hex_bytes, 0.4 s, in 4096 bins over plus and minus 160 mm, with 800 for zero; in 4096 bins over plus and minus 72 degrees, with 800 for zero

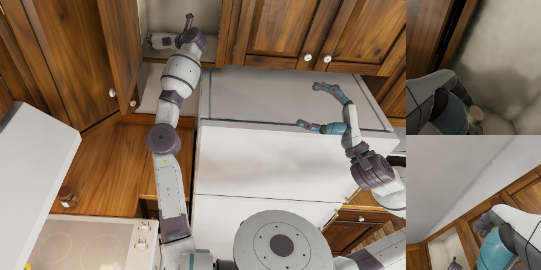R 361 517 623, -85 6 53, 37 -65 66, 100, tips 22 -2 153, 30 119 154, 6 118 154. L -172 647 1198, -29 50 82, 94 0 33, 20, tips 21 -29 153, 23 -86 155, 9 -54 93. Camera 1387, 5 73 68, 100 -7 0

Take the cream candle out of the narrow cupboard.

8008008008008008002768008008008008008008008008008007FF800800800800FA880F7717D381A8947D580A80D7CB
